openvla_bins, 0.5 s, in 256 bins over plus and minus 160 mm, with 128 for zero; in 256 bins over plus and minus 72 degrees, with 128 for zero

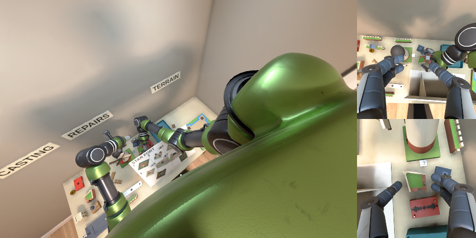R -298 220 923, -39 68 62, -60 -70 39, 60, tips 0 -39 146, 12 38 147, -12 38 147. L -330 137 683, -26 15 95, 80 -53 30, 52, tips 0 35 146, 12 -33 147, -12 -34 147. Base. Camera 1809, 0 -49 -87

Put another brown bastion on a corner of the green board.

129 141 152 128 129 129 122 128 128 128 128 128 128 128 128 128 128 128 128 128 128 128 106 128 128 128 128 128 128 128 128 128 128 128 128
